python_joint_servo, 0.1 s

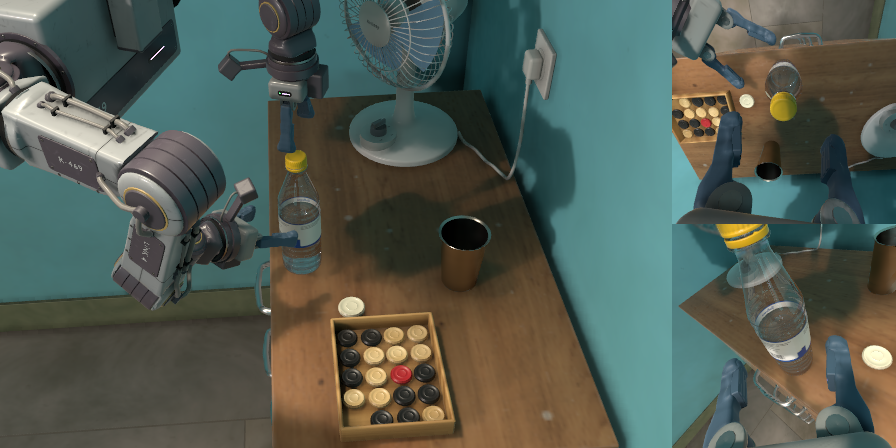R joints 96 13 3 128 -69 24 -116, 279 -29 125, 35 83 -42, 92 -39 0, 72. L joints 154 -5 42 116 18 -40 -149, 307 34 266, 0 0 -100, -4 100 0, 72. Torso joints 614. Base. Camera 648 -805 896, -24 70 -67, 95 31 -2
right.servo_j([1.670, 0.219, 0.057, 2.231, -1.204, 0.416, -2.019])
right.gripper.move(0.072)
left.servo_j([2.690, -0.089, 0.737, 2.023, 0.307, -0.697, -2.592])
left.gripper.move(0.072)
torso.move(0.614)
base.move(0.000, 0.000, 0.000)

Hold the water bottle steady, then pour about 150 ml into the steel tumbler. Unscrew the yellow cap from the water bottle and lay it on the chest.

right.servo_j([1.648, 0.193, 0.086, 2.187, -1.185, 0.440, -1.984])
left.servo_j([2.676, -0.096, 0.732, 2.027, 0.305, -0.677, -2.592])
left.gripper.move(0.050)
